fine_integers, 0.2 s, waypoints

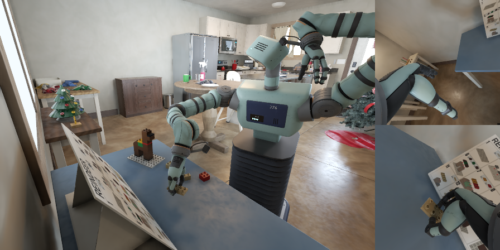R 698 -130 788, 1 0 -100, 98 19 1, 17, tips 15 18 92, 14 57 92, 5 37 54. L 329 152 1136, 0 0 -100, -82 -57 0, 81, tips 13 10 103, 18 -89 104, 3 -90 105. Base. Camera 1067 174 1194, -77 -54 -34, -58 81 0
69769,-12987,78765,20006,24126,30,1672,1487,1755,9151,1416,5666,9200,538,3708,5359,32905,15211,113613,27781,-14635,13,8060,1271,1031,10332,1781,-8903,10426,340,-8952,10525,0,0,0

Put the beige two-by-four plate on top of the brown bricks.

67670,-16935,80765,19858,24325,-64,293,1454,3036,8579,1674,4092,8429,537,3783,5233,32957,15244,113573,27717,-14659,-1,8060,1270,1031,10332,1783,-8903,10426,340,-8952,10525,-4,71,-1
